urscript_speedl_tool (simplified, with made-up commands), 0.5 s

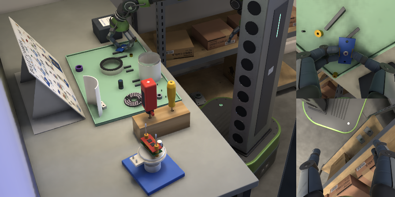R 465 1246 1986, -15 99 -8, -95 -12 30, 126, tips 0 -75 146, 12 74 147, -12 74 147. L -160 1027 1624, 5 99 -14, -90 11 41, 28, tips 0 23 129, 12 -22 131, -12 -22 131. Base. Camera 1902, -3 63 77, 100 4 0

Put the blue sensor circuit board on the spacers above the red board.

right: speedl(in_tool([0.000, 0.000, 0.000, 0.00, 0.00, 0.00]), a=5)
right: rq_move(0)
right: set_thumb([0.000, 0.000, 0.000])
right: set_index([0.000, 0.000, 0.000])
right: set_middle([0.000, 0.000, 0.000])
left: speedl(in_tool([0.000, 0.001, 0.000, 0.00, 0.00, 0.00]), a=5)
left: rq_move(237)
left: set_thumb([0.000, -0.005, -0.004])
left: set_index([0.000, 0.002, -0.001])
left: set_middle([0.000, 0.001, -0.001])
set_base([0.000, 0.000, 0.000])
